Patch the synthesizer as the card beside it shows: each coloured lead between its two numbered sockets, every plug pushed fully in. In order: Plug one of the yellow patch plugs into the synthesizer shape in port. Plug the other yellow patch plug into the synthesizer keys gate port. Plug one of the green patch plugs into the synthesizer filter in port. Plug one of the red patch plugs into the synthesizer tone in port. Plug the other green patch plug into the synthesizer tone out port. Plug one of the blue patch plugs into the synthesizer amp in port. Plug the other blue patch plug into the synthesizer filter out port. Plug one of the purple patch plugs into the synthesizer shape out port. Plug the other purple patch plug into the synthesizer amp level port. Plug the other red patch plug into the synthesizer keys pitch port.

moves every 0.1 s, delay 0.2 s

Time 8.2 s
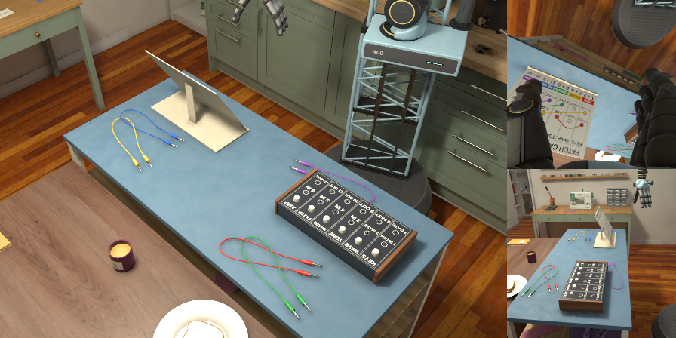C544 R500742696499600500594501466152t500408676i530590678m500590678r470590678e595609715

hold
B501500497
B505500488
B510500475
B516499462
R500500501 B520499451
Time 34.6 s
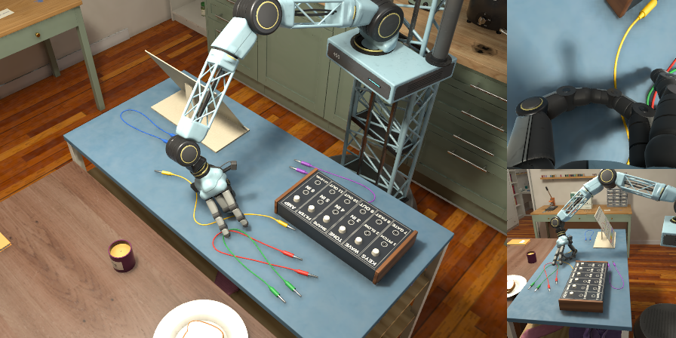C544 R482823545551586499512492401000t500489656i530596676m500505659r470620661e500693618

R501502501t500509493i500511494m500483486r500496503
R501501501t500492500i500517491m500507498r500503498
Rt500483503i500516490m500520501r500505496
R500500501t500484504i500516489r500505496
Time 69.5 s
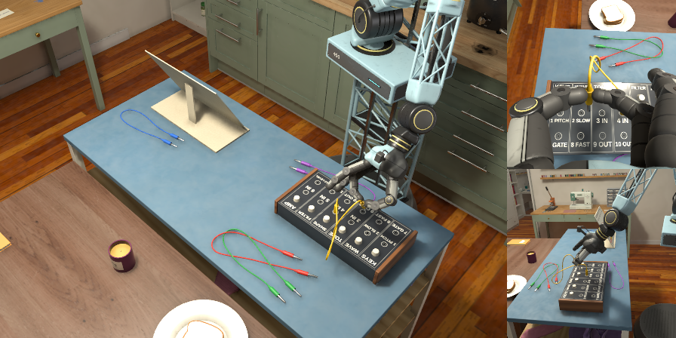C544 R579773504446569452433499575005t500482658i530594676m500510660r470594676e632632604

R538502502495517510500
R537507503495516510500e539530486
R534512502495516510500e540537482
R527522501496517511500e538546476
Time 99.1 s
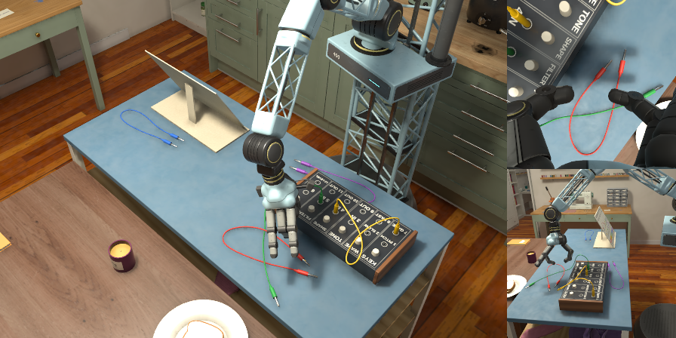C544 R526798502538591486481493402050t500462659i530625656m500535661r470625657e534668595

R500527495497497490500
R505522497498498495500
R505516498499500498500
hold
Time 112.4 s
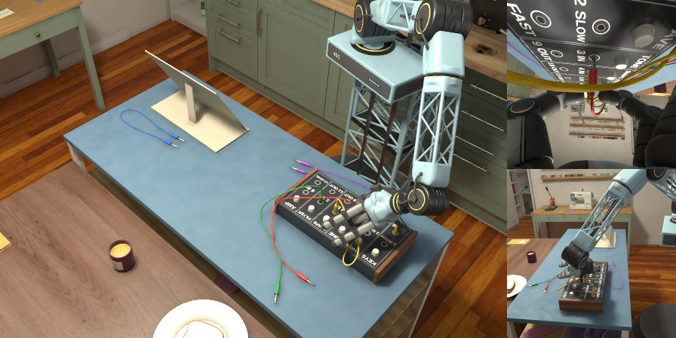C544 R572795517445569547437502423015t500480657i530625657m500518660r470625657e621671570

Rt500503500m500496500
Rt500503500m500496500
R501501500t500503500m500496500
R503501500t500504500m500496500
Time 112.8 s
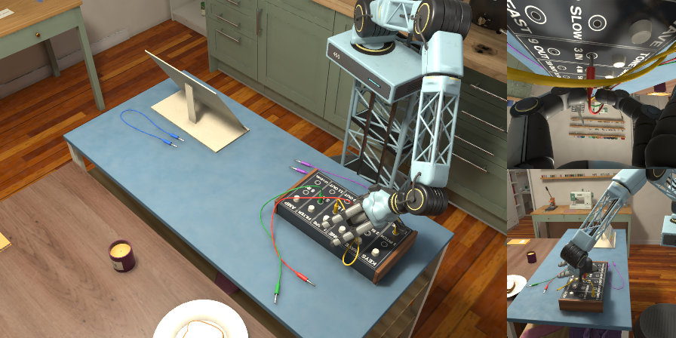C544 R571795517445569547437502423007t500483658i530625657m500514660r470625657e620671570

R503503500t500504500m500496500
R501506501t500502498i500499501m500495498r500499501
R500509501t500509495i500495504m500485492r500496503
R500509501t500515490i500493506m500477485r500493506
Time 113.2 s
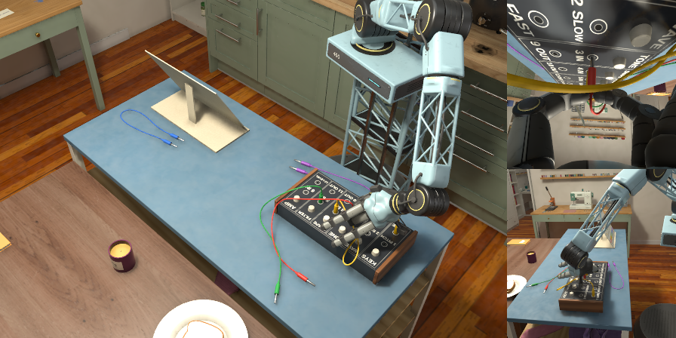C544 R572796517445569547437502423005t500484659i530625657m500513660r470625657e621671569

R500506501t500516489i500493506m500476484r500493506
Ri500492506r500492506
Rt500517489i500492506r500492506
Ri500492506r500492506
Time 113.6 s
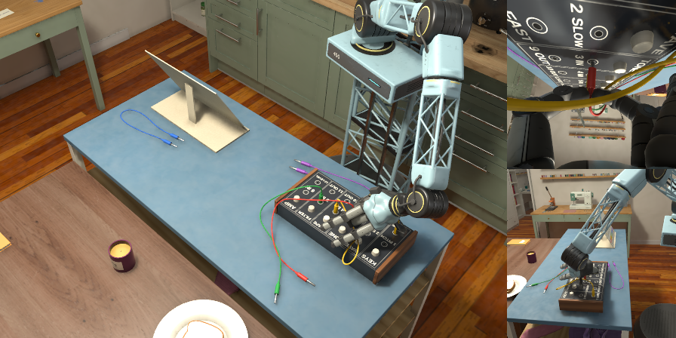C544 R572798517445569547437502423003t500485658i530616664m500511659r470616664e621672569

Ri500492505r500492505
R499506501i500493505m500476484r500493504
R499509501
R499512501i500496502r500494503
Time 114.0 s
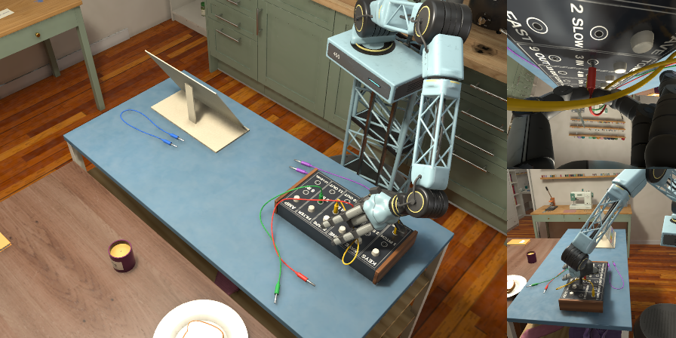C544 R572798517445569547437502423002t500485658i530607671m500510659r470605671e621673569

R500513501i500502499r500494503
R500511501i500502498r500494503
R500510501i500499500r500495502
Ri500498501m500477486r500495502
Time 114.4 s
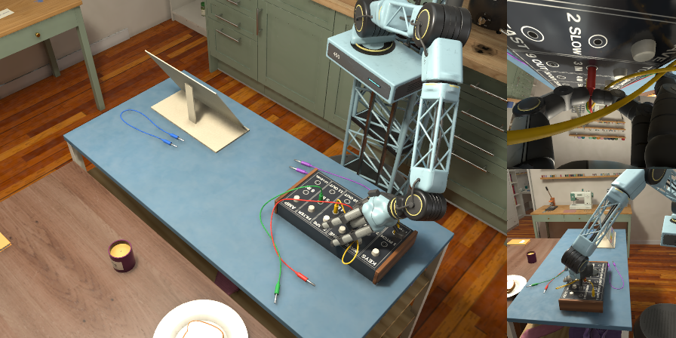C544 R572801517445568547437502423001t500485658i530606671m500510658r470599674e621675568

Ri500495503
R501509501
hold
Rt500516490i500499500
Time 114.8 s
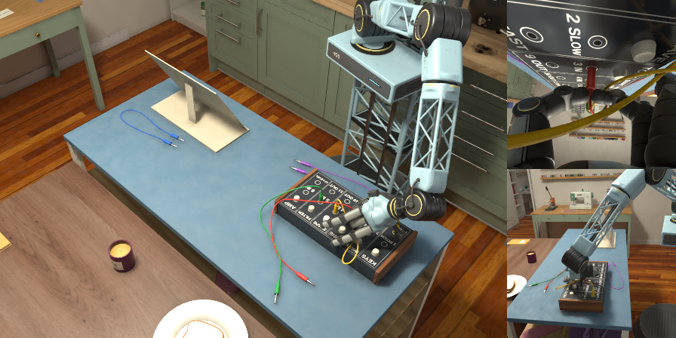C544 R572801517445569547437502423001t500485658i530601674m500510658r470595676e621675568

R501505501t500508494i500503498m500487492r500508496
R501502501t500494498i500514491m500505499r500520489
R501499501t500483500i500516489m500519502r500522487
R501497501t500481501i500516489m500522503r500519487
R502495499t500486502i500513490m500519504r500512490
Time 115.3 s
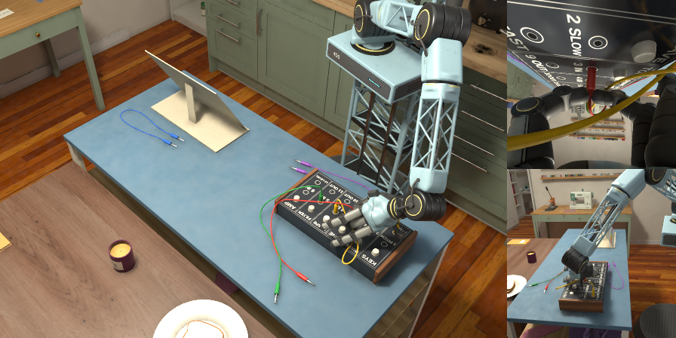C544 R572801517445569547437502423012t500480657i530612667m500515657r470612667e621674568

R504494496t500494500m500507501r500507494
R509490491t500498500
R514486488m500499500
R516484486
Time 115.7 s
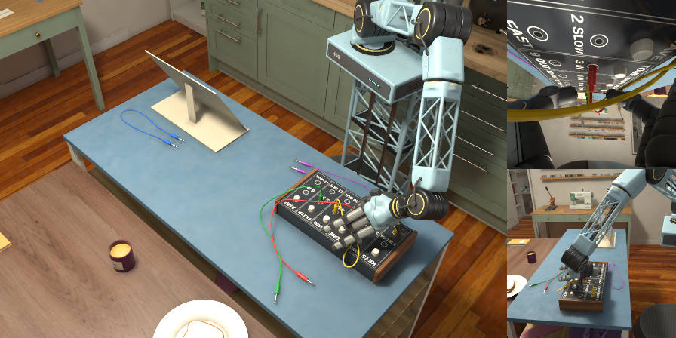C544 R574798516445569547437502423041t500467657i530624658m500531660r470624657e622674568

R514485487
R510484490
R507482493500499500500
R507476494499494499500
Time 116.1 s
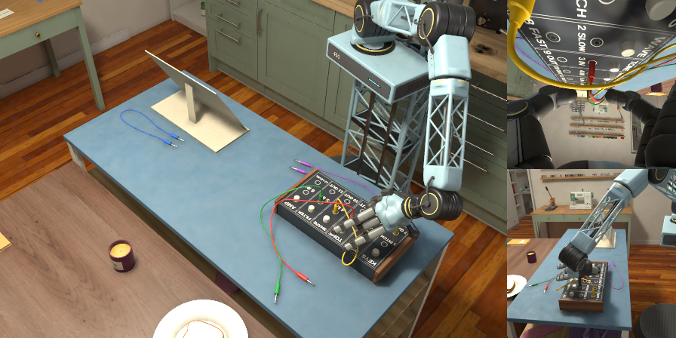C544 R580792510445569547437502423040t500467658i530624657m500531660r470625657e624673569

R507472493498488499500
R499475489498484498500
R488484485498482498500
R477495483498481498500
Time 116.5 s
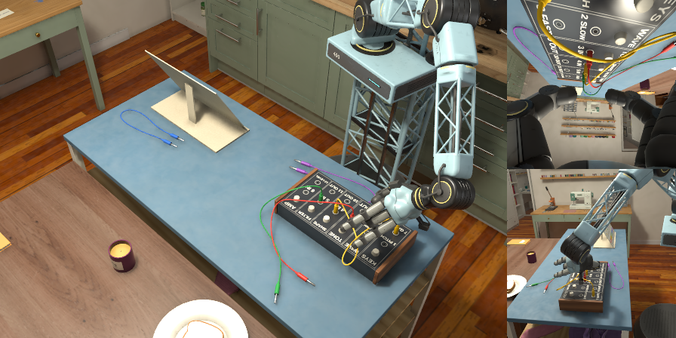C544 R582781507440571537449502414040t500467658i530624657m500531660r470625657e626665574

R475501484498480498500
R474504486498480498500
R473506487498480497500
R472507488498481497500
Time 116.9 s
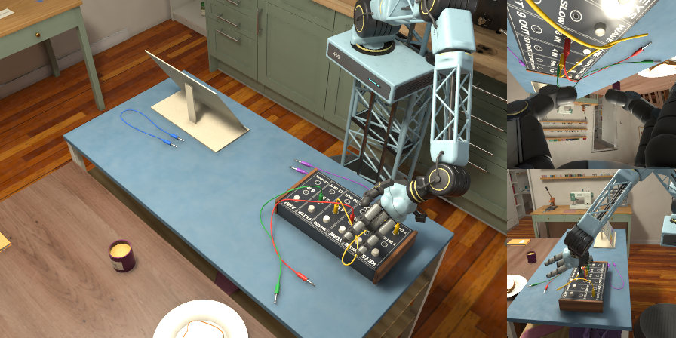C544 R572781499434573519474501403040t500467658i530624657m500531660r470625657e623659577

R473508488498481497500
R473509488498480497500
R473510488499480496500
R472510489499480496500
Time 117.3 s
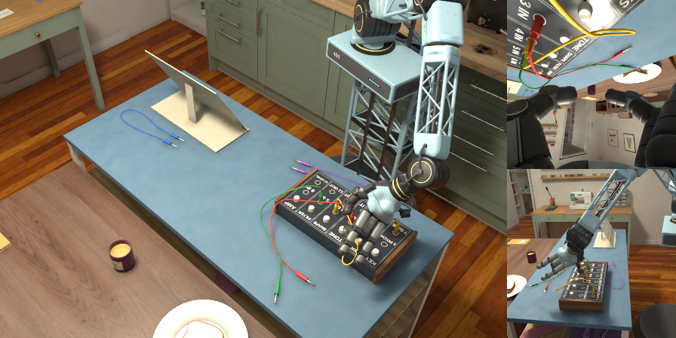C544 R561784493435576499501500400040t500467658i530624657m500531660r470625657e617654579

R472510488499480497500
R472510488499481497500
R472510488499481496500
R472511489499481496500
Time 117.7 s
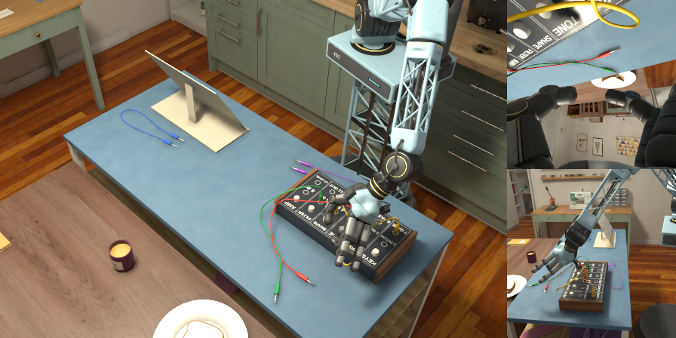C544 R550788488441579482529499404040t500467658i530624657m500531660r470625657e609652580

R471511489499480496500
R472512488500480496500
R471512488500480496500
R472513488500481497500
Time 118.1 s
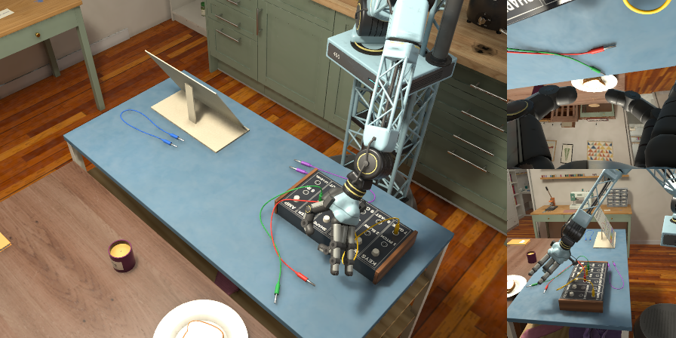C544 R539793482452581467554498416040t500467658i530624657m500531660r470625657e597652580

R473513488501481497500
R475513488501482497500e446511506
R475512490501483496500e445512508
R478513491501484497500e444515510
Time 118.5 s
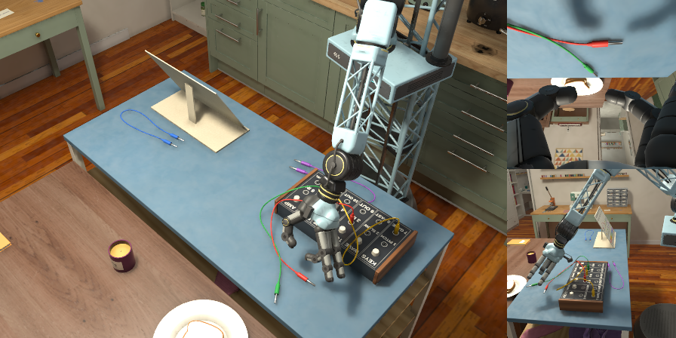C544 R528799476467584457576497435040t500467658i530624657m500531660r470625657e577656581

R479513490500484497500e441518512
R480516491500485497500e441523513
R485519492500488497500e450526510
R491524494500491498500e461527505
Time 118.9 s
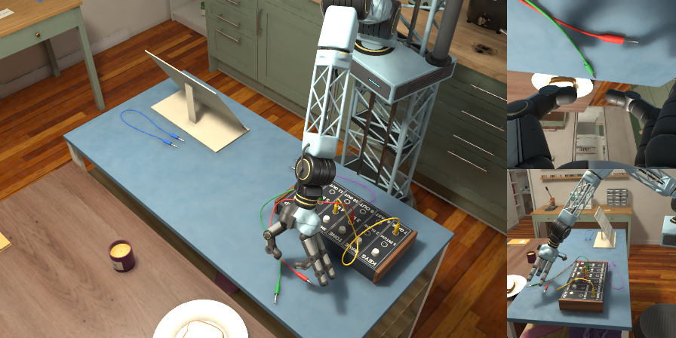C544 R520805472479586453588495453040t500467658i530624657m500531660r470625657e555663585

R496522495500494499500e478522500
R498515498e491513497
R500507500
hold
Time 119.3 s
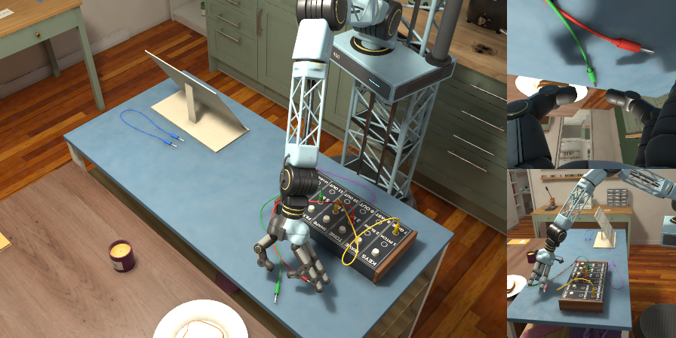C544 R519812470484586452591494460040t500467658i530624657m500531660r470625657e544672585

hold
R500500500
R500501499t500502500m500498500
R499506496t500506500m500495500
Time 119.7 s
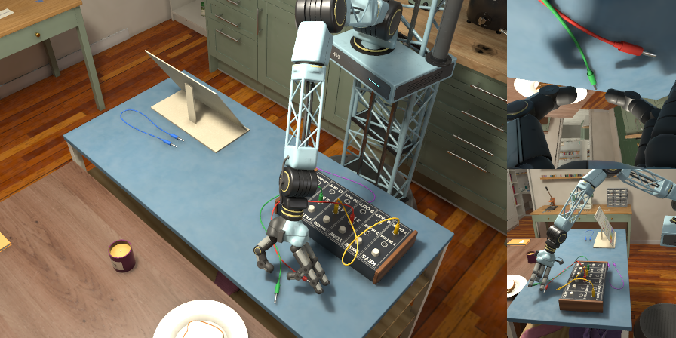C544 R518813470484586451591494459040t500467658i530624657m500530660r470625657e544672585

R499512493m500495500
R499517492m500495500
R499519493500499500500t500503500m500495500
R499517496m500495500
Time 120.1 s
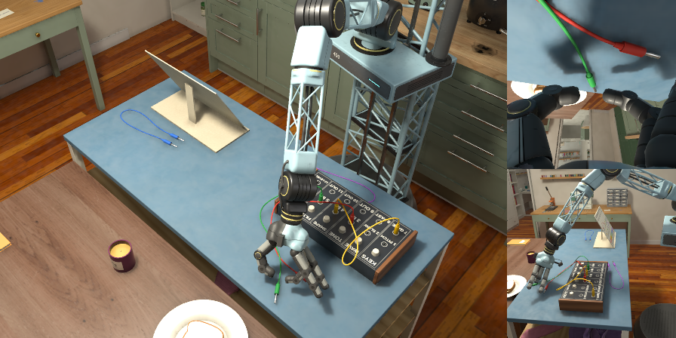C544 R518817468484586452591494459030t500472658i530624657m500525660r470625657e543677583

R499513499t500503500m500495500
R500509500t500504500m500495500
R500505499t500504500m500495500
R500503500t500504500m500495500
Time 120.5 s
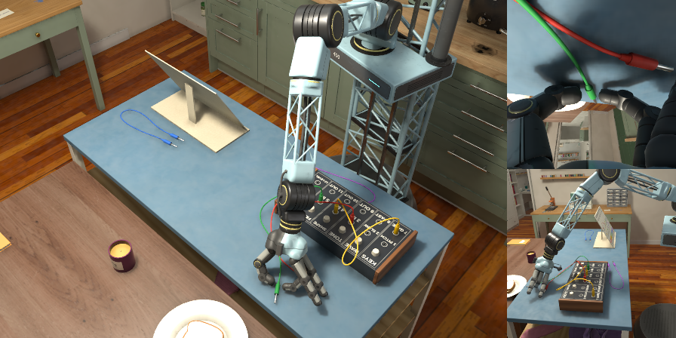C544 R518823467484586451591494460021t500475658i530624657m500519660r470625657e543682581

R500503501t500504500m500495500
Rt500504500m500495500
R501503500t500504500m500495500
Rt500504500m500495500
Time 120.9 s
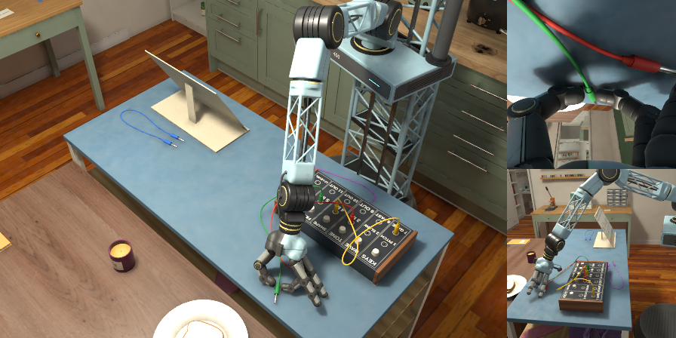C544 R517823467484586451592494460011t500479658i530625656m500513660r470625657e543682580

Rt500499500m500499500
Rt500505497i500497502m500491494r500497502
Rt500510494i500494505m500482487r500494505
Rt500515491i500493506m500477483r500493506
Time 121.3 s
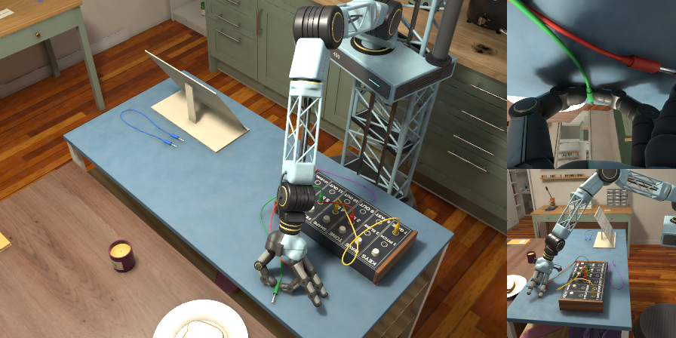C544 R518823467485586451592494460007t500481657i530625657m500511660r470624658e543682580

Ri500493506m500478485r500492506
Rt500516491i500493506m500476484r500492506
Ri500493506r500492506
R499501501i500493506r500492505
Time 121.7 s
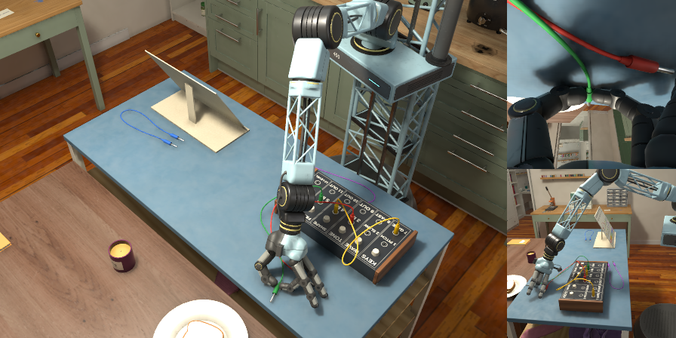C544 R518823467485586451592493460005t500481657i530623658m500510659r470614665e542682581

R499494500501500501500i500492506r500492505
R499486500502499501500r500492505
R498473500504495500500i500492506r500492505e484492515
R500465499507491498500t500513493i500492505m500480487r500493504e471496524
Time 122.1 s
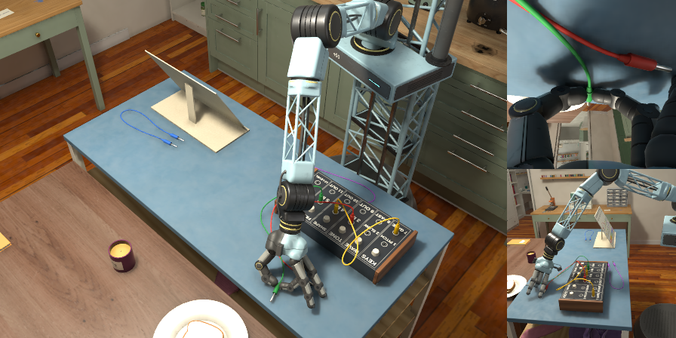C544 R518821467485586452592494461005t500482658i530617663m500510660r470605672e541681582

R499460499510487497500t500509495i500492505m500484491e465504525
R500462500512485496500t500511494i500492505m500482489e469510520
R505464503512484496500t500513493i500492505m500480487e478509514
R510468508512484497500t500514491i500492505m500478484r500499500e488505508
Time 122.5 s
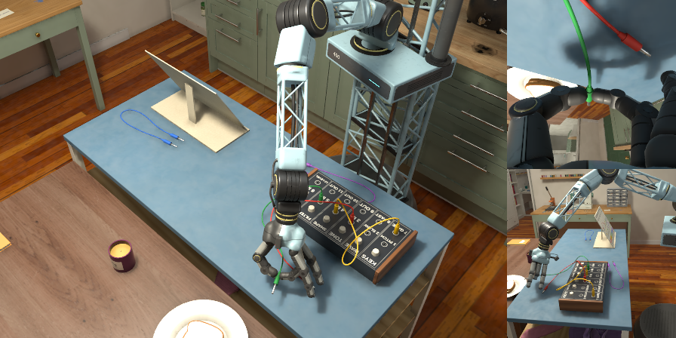C544 R518806467494592462597496475005t500482658i530608669m500510660r470598675e529681591

R515472513513484498500t500516490i500492504m500475482
R518475515513485499500i500492504r500499500
R521478517513485499500r500498501
R522481519513485500500r500498501
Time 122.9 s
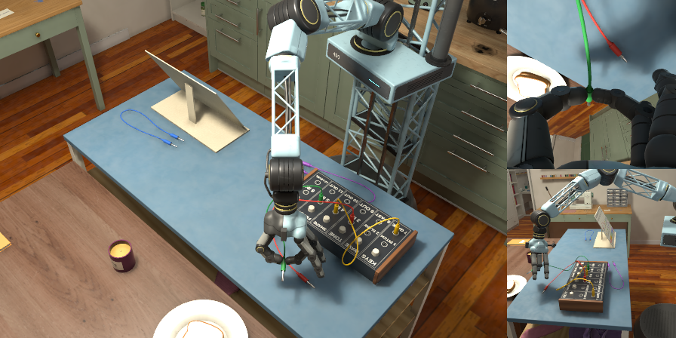C544 R523795472503598478600496496005t500482658i530598675m500510660r470597676e527681593

R523483520513484501500
R524485521513484501500
R525486521514485502500
R524488522514485503500
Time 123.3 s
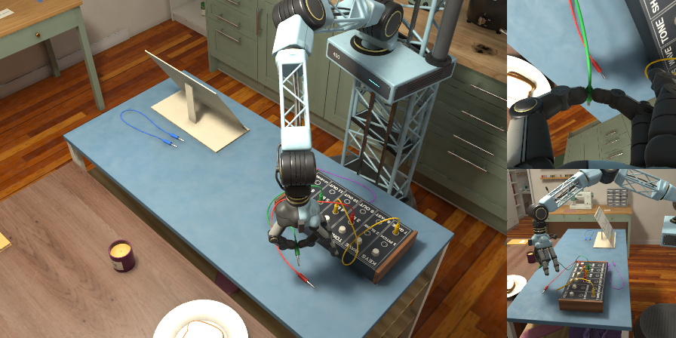C544 R532788480504600496598496518005t500482658i530595676m500510660r470595676e531678591

R525489522513485504500
R526489523513485504500
R526489522513485505500
R527490522512484506500
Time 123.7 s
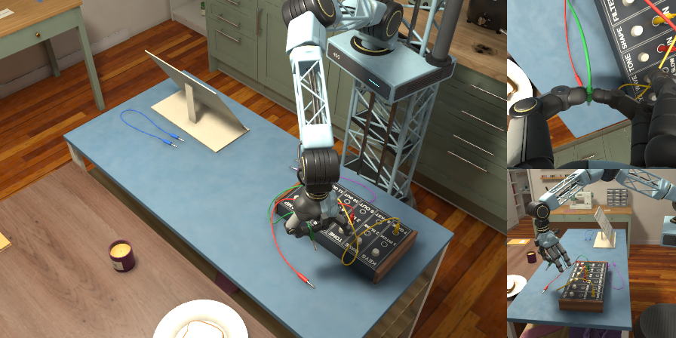C544 R542783490498599514593497537005t500482658i530595676m500510660r470595676e538674588

R527492523512484507500e519491492
R527491524512485507500
R527492523511485507500
R527493524511485508500
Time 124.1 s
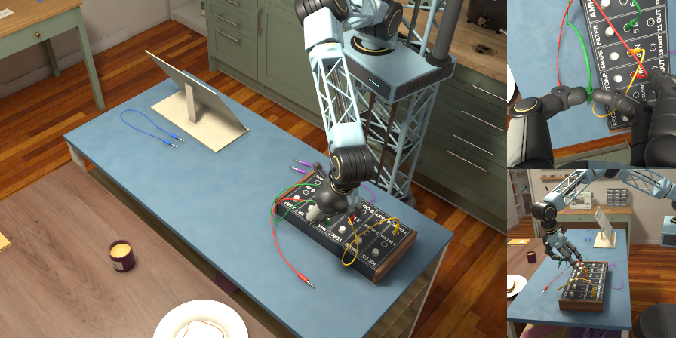C544 R552779499484595527583497556005t500482658i530595676m500510660r470595676e546669585

R528493524510485509500
R527494524510485509500
R527495524509485510500
R528496525508485510500
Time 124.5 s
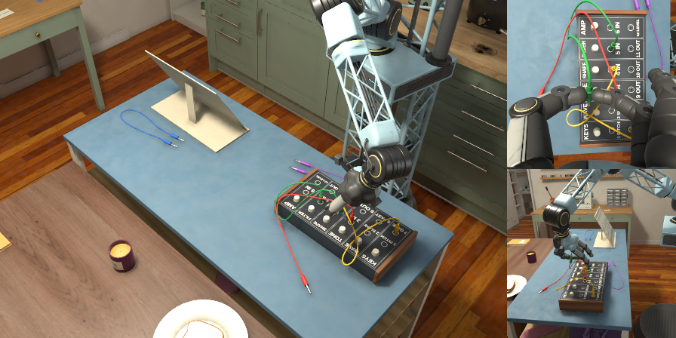C544 R563777509466588534569498573005t500482658i530595676m500510660r470595676e556664584

R529497525508485511500
R528499525508485511500t500514491i500499500m500477484r500499500e526492495
R527503525507485511500t500515491m500476483e526495494
R525507524506485511500t500514491m500477484r500499500e527498492
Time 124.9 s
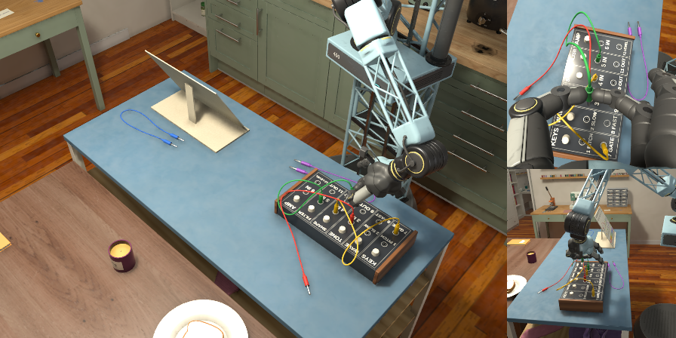C544 R574775519446577534552499586005t500482658i530595676m500510660r470595676e567659582

R521516520505485512500t500511493i500498501m500482488r500497501e528505487
R516526514505486512500t500508496i500497501m500487492e526514483
R508532508504489509500t500507496i500499501m500488493r500499500e520521481
R503532503502492506500i500501500r500501500e513522483
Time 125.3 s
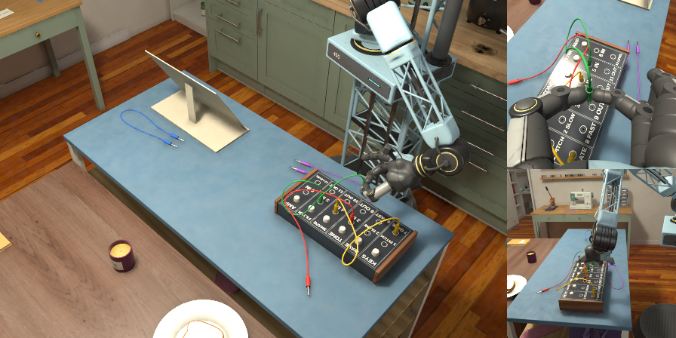C544 R582781527428565525532499595005t500482658i530592677m500510660r470592677e578660578

R500524501501496504500
R500516501500498501500r500502499
R501507500t500508495i500501499m500487492
Rt500507496m500489493
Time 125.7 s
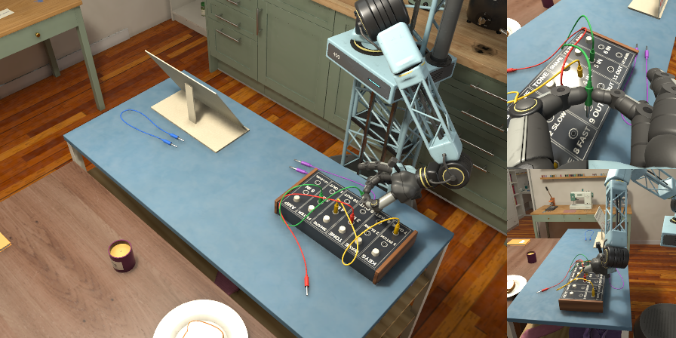C544 R583792528422559521525499597005t500482658i530593677m500510660r470593677e582667572

R500500501500500500500
R500500500
hold
R499500500501500503500
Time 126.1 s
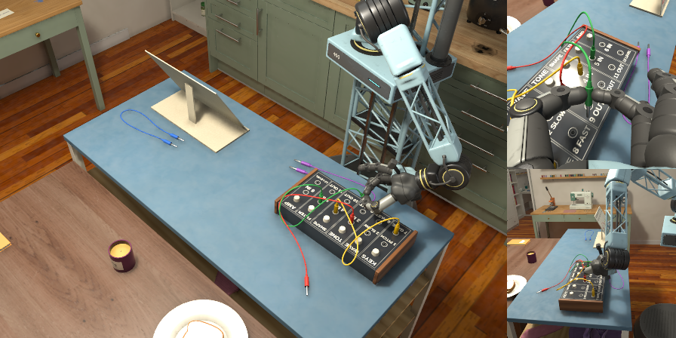C544 R583793528422560520525499597005t500482658i530594676m500510660r470594676e582668572

R499501501502500507500
R500502501503500511500
R501501500503500512500
R500502501503500513500t500508495m500487492
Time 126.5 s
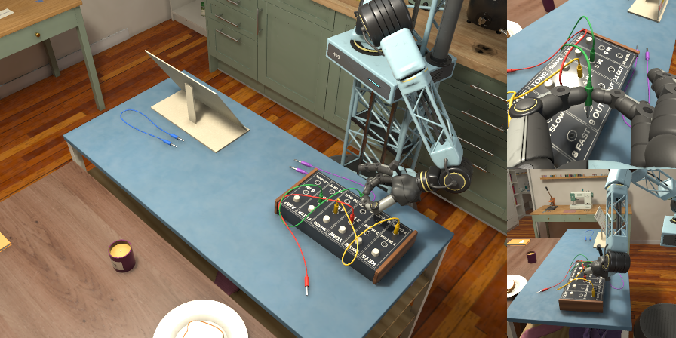C544 R582793528418552522525499597005t500482658i530594676m500510660r470594676e586671570

R500502500503500513500t500507496m500489493e528516489
R500503501503500513500e536514490
R501501501503499513500t500509494m500486491e541512492
R500501501503499512500t500508495i500499501m500487492r500499501e540512494
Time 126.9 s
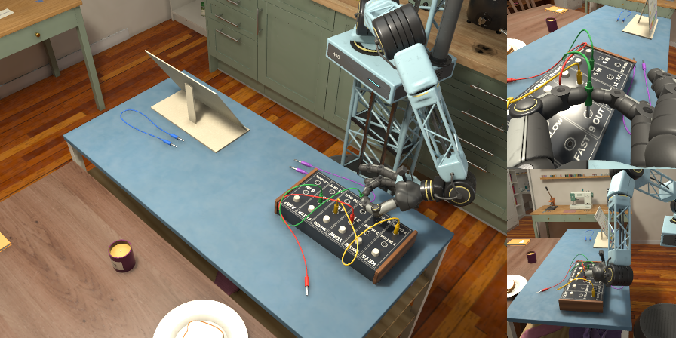C544 R582793528409534524525500597005t500482658i530594676m500510660r470594676e598678565

R499502501503500510500t500509494m500486491e536511496
R499501501501500506500t500508495m500487492e527506498
R498501502500500503500
R498500502500500501500t500507496m500489493e508499501
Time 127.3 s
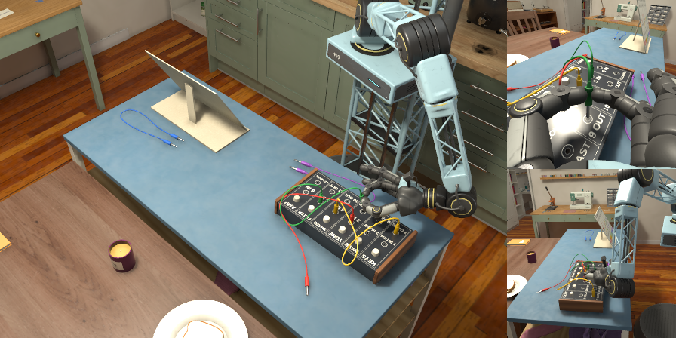C544 R582794529406522524525500597005t500482658i530593677m500510660r470593677e612682564

Ri500501499r500501499
hold
hold
hold
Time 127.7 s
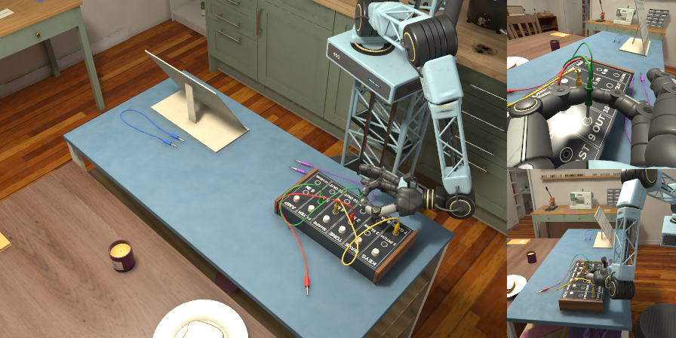C544 R582794529405521525525500597005t500482658i530594676m500510660r470594676e614681564

hold
R500503501
R500505501
R500506501
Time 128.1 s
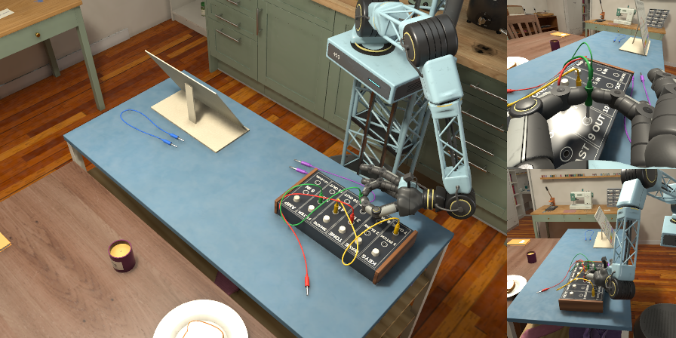C544 R581794529405521525525500597005t500482658i530594676m500510660r470594676e614682564

R500504500
R500503501
R500503500
R500504500
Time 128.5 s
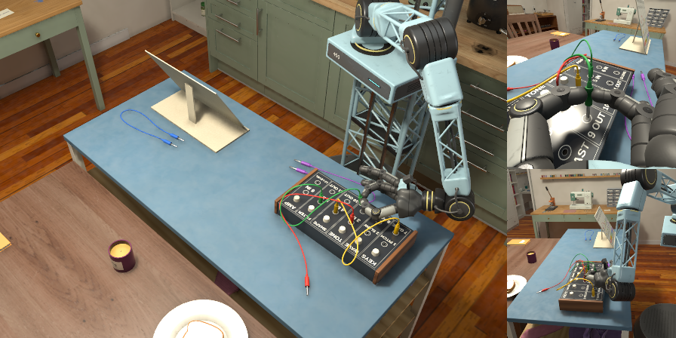C544 R582796529405521525525500597005t500482658i530594676m500510660r470594676e614683563

R500504500
Rt500508495m500488493
Rt500510493m500485491
Rt500512492m500483489
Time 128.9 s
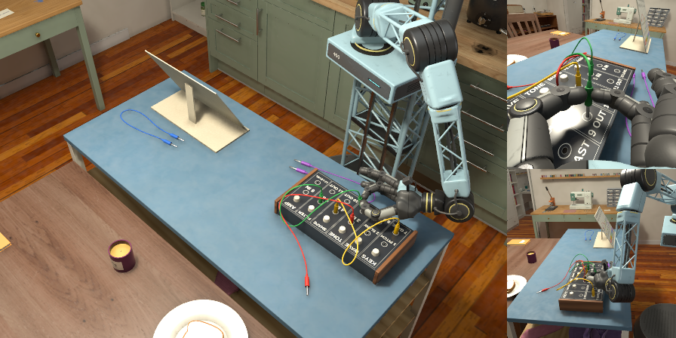C544 R582798529405521525525500597005t500481658i530594676m500510660r470594676e614685563

Rt500514492m500481488
Rt500516490m500478485
R501500501t500517489m500477484
R502500501t500519488m500475484
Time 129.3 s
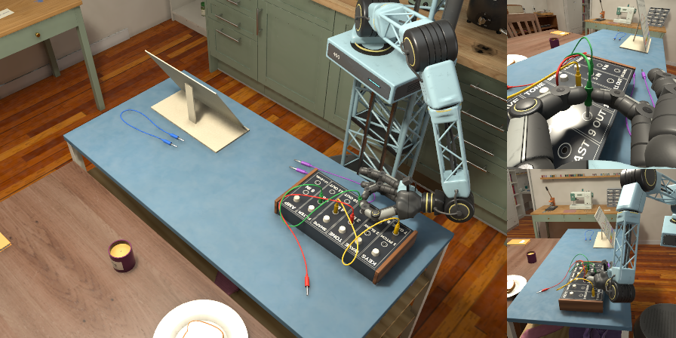C544 R582798529405521525525500597005t500481659i530594676m500509660r470594676e614684563

R504500500t500517489m500478486
R505499499t500519487m500476484
R506500499
R505500499t500517489m500480486
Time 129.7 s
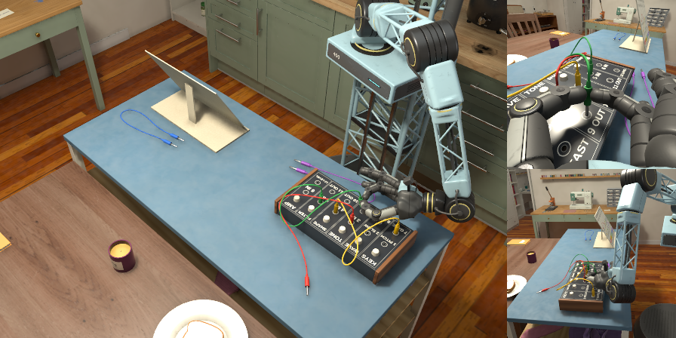C544 R583798529405521525525500597000t500484658i530594676m500503657r470594676e615685563

R504500499t500515492m500480488
R503501499m500480487
Rt500515491
Rt500516490
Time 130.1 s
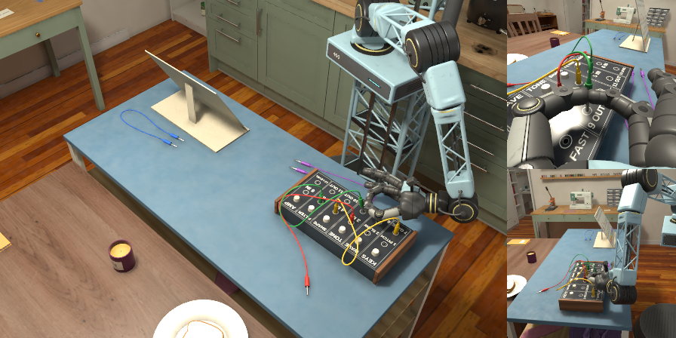C544 R585798528405521525525500597000t500486657i530594676m500503657r470594676e616685563

hold
Rt500514491i500501500m500482487r500501500
Rt500507494i500511495m500493493r500511495
Rt500495499i500520489m500510500r500520489
Rt500489501i500522487m500519503r500522487
Rt500489502i500518488m500518505r500518488
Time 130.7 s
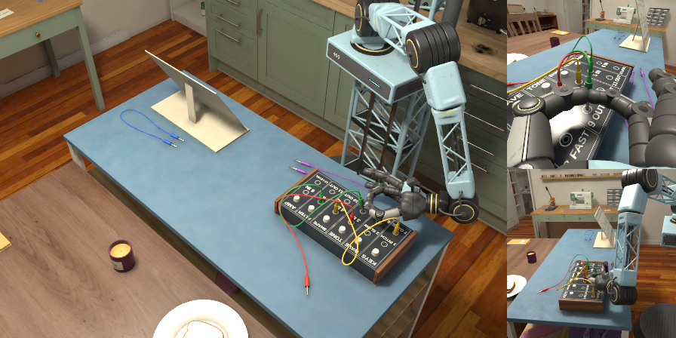C544 R585798528405521525525500597000t500486657i530601673m500504656r470601673e616686563

Ri500512490m500511503r500512490
Rt500497500
Ri500504496m500501500r500504496
hold
